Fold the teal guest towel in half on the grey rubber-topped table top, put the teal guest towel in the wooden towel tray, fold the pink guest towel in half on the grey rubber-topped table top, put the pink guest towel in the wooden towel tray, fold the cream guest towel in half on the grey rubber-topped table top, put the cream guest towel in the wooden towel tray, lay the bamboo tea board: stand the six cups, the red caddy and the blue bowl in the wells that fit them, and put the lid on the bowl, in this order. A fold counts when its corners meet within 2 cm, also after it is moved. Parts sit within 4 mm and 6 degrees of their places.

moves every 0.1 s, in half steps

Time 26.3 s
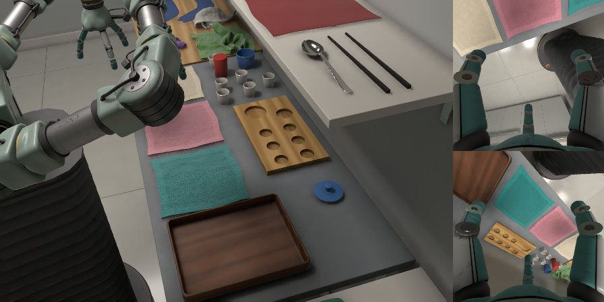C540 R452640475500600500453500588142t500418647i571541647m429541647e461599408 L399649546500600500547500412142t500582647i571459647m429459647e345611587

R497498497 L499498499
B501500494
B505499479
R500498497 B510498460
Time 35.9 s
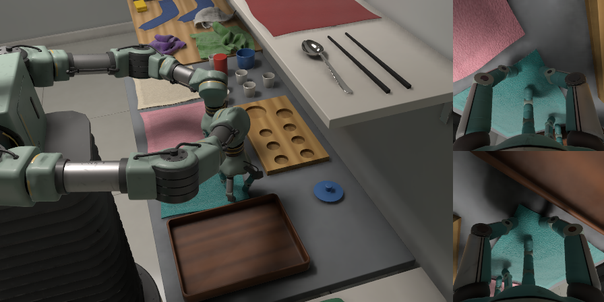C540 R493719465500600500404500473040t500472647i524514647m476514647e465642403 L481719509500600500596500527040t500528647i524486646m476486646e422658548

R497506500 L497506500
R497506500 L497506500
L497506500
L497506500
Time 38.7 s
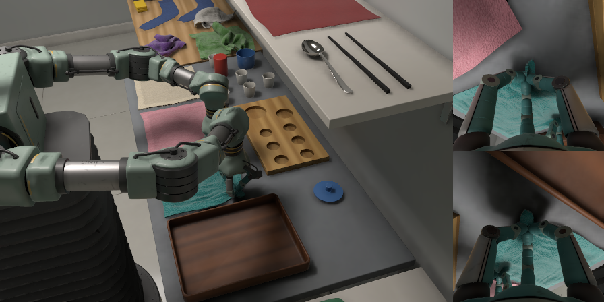C540 R493720467500600500404500473002t500489642i509505641m495501641e465643404 L481720508500600500596500527002t500505642i512492642m496493640e422659547

Li472517477
Rt500522485m528486475
hold
hold
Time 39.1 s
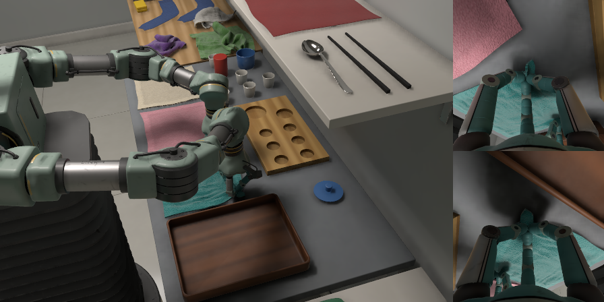C540 R493720467500600500404500473001t500489642i509505642m495501641e465643404 L481720508500600500596500527002t500505643i512492642m496493641e422659547

R497502497 L496500501500498500500
R495498497 L496496501i471517476
R495494497 L493492501t500476482
R492488497 L492486499
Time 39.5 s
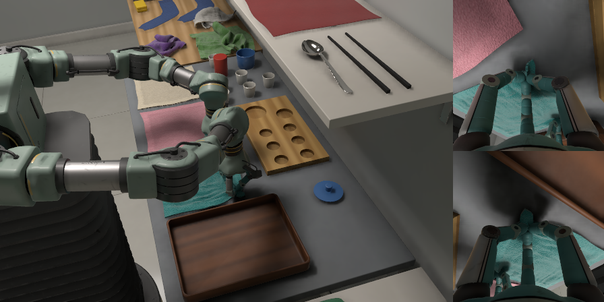C540 R492719467500600500404500473001t500489642i509505642m495501641e465643404 L481719508500600500596500527002t500505643i512492642m496493641e422659547

R489482496i471484475 L489480499m523518477
R485474495t500523485 L487472498t500476482i471518476
R482466495 L483466496m517515482
R479462494 L481462493
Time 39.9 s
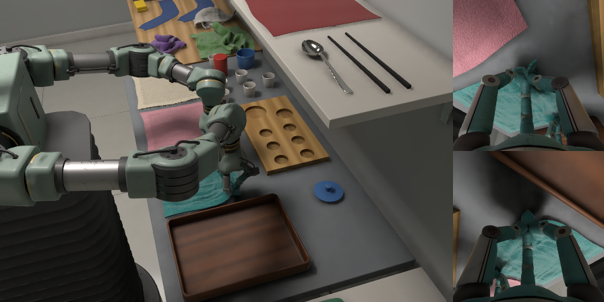C540 R490716466500600500404500473001t500489643i509505642m495500641e465641402 L479716507500600500596500528000t500504643i511492642m502495638e422657548

R476458494m528486474 L475460493t500475482
R472458493t500523484i471483474 L472458493500498500500
R468458491500504497500 L469458492500494497500
R465458491500508497500 L465458491500490497500t500475481i471519475m517516482
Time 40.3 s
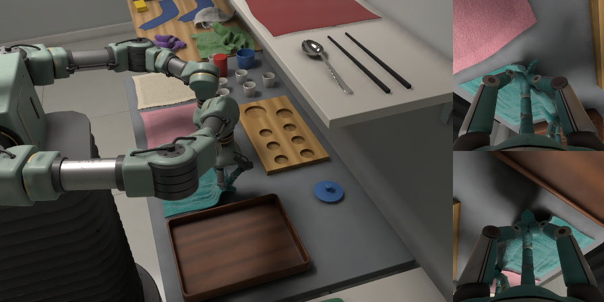C540 R486710465500600500404500474001t500489643i509505642m495500641e466637400 L475710506500600500596499529000t500504643i511491643m502495638e421654551

R464460489502516496500 L464460489502486496500
R462464488502520496500 L461462489502480496500i470519475m517516481
R460468488503526495500 L461466489500474494500
R457470487503530495500 L458470489500470494500e490490516
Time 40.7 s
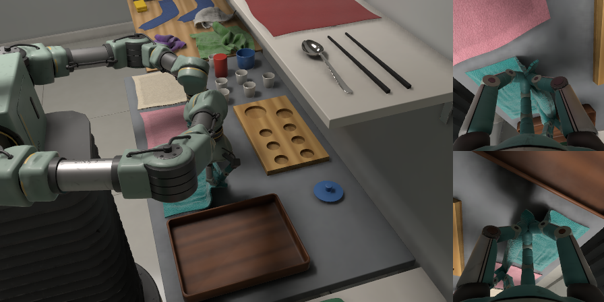C540 R481705464503600501401503484001t500489643i509505642m495500641e465634396 L469704505503600501592497539000t500504643i512492643m502495638e419653554

R455472489503534492500 L457474487501466492500e487492519
R454476487503538492500 L455476489501464492500e487492519
R454480487505540490500 L454482487499460490500e489496515
R453484486506542492500 L454484487499458490500m517516481e489496515
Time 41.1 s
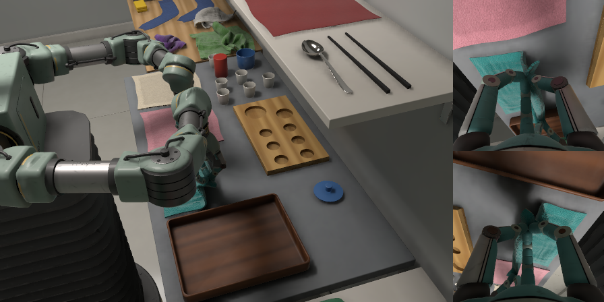C540 R474701462508600502400508505001t500489643i509504642m495500641e465633392 L463701503508600502582492557000t500504643i512492643m502495638e417651558

R454488487508544491500 L454488487498456489500t500474481e491492514
R453492486509544492500 L453492486498456489500e491492514
R453498486509546492500 L454496487498456489500e489498515
R453500489509544492500 L454500487498456489500i469519474m517517481e492502509
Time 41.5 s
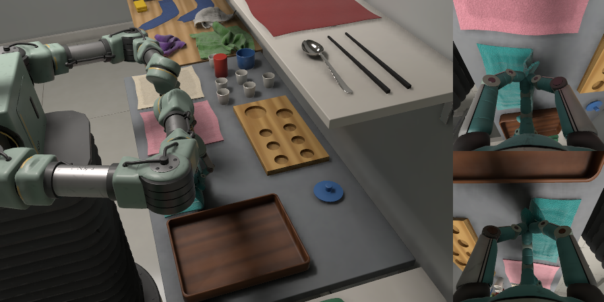C540 R467700460513599504405512528001t500489643i509504642m496500641e465634389 L456700501514599503566488574000t500504644i512492643m503495638e415650560

R454504487509544492500 L454504487497456487500t500474480e494502505
R455506489509542492500 L454508487497456487500e494498508
R457510487510542494500 L457510487497458487500m517516481e495498507
R458514489510540494500 L458514489495460488500e496500504
